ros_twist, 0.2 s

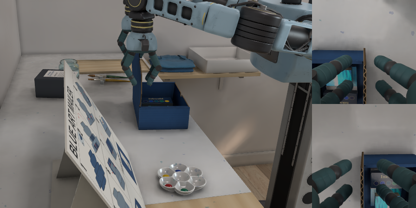R 551 -126 176, -1 0 -100, -100 0 1, 30, tips 19 -22 131, 19 24 131, -19 24 131, -19 -24 131. L 553 163 176, -1 0 -100, 100 0 -1, 26, tips 18 20 131, 19 -22 131, -19 -22 131, -19 24 132. Base. Camera 657 1097 486, -15 -91 -38, -99 14 5

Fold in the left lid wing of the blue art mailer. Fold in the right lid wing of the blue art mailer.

right_twist: {linear: {x: 0.000, y: 0.002, z: 0.001}, angular: {x: 0.00, y: 0.00, z: 0.00}}
right_gripper: {position: 0.022}
right_thumb: {thumb_x: 0.000, thumb_y: 0.012, thumb_z: 0.000}
right_index: {index_x: 0.000, index_y: -0.014, index_z: 0.000}
right_middle: {middle_x: 0.000, middle_y: -0.014, middle_z: 0.000}
right_ring: {ring_x: 0.000, ring_y: 0.014, ring_z: 0.000}
left_twist: {linear: {x: 0.000, y: 0.000, z: 0.000}, angular: {x: 0.00, y: 0.00, z: 0.00}}
left_gripper: {position: 0.015}
left_thumb: {thumb_x: 0.000, thumb_y: -0.019, thumb_z: 0.000}
left_index: {index_x: 0.000, index_y: 0.017, index_z: 0.000}
left_middle: {middle_x: 0.000, middle_y: 0.018, middle_z: 0.000}
left_ring: {ring_x: 0.000, ring_y: -0.017, ring_z: 0.000}
cmd_vel: {linear: {x: 0.000, y: 0.000}, angular: {z: 0.00}}
